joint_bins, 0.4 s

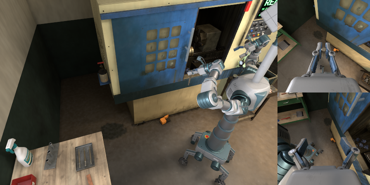R joints 10 74 80 139 -45 102 26, 181 -310 705, 66 49 -57, 61 -79 2, 96. L joints 136 47 -90 133 -98 89 85, 417 155 692, 79 0 -61, -1 -100 0, 10. Torso joints 414. Base. Camera 150 1225 1481, 42 -59 -69, -82 -57 -1

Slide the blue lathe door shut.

127 126 127 127 127 129 126 255 128 125 128 127 128 128 129 1 128 114 156 139
